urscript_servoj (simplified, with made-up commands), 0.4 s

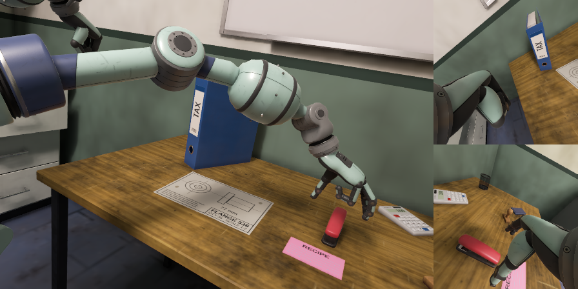R joints 112 27 128 48 14 40 -119, 534 -778 871, 16 -6 -99, -19 -98 3, 96, tips 15 -12 123, 24 105 124, 6 106 125, -10 40 66. L joints 117 12 -80 99 80 -99 85, 483 -50 1071, 0 0 -100, -100 0 0, 0, tips 21 -44 80, 17 -48 125, 7 -43 75, -10 -40 66. Torso joints 252. Camera -144 -676 1147, 91 30 -29, 36 -92 17
right: servoj([1.9531, 0.4643, 2.2267, 0.8385, 0.2366, 0.6997, -2.0764])
right: rq_move(0)
right: set_thumb([0.015, -0.012, 0.123])
right: set_index([0.024, 0.105, 0.124])
right: set_middle([0.006, 0.106, 0.125])
right: set_ring([-0.010, 0.040, 0.066])
left: servoj([2.0372, 0.2142, -1.3975, 1.7287, 1.4029, -1.7307, 1.4856])
left: rq_move(255)
left: set_thumb([0.021, -0.044, 0.080])
left: set_index([0.017, -0.048, 0.125])
left: set_middle([0.007, -0.043, 0.075])
left: set_ring([-0.010, -0.040, 0.066])
set_torso([0.252])

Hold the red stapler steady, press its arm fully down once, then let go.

right: servoj([1.9008, 0.4838, 2.2440, 0.8023, 0.2475, 0.6894, -2.0613])
right: rq_move(24)
right: set_thumb([0.015, -0.004, 0.124])
right: set_index([0.024, 0.093, 0.125])
right: set_middle([0.006, 0.097, 0.125])
right: set_ring([-0.010, 0.040, 0.067])
left: servoj([2.0371, 0.2134, -1.3978, 1.7275, 1.4027, -1.7305, 1.4850])
left: set_thumb([0.021, -0.044, 0.081])
left: set_index([0.017, -0.049, 0.125])
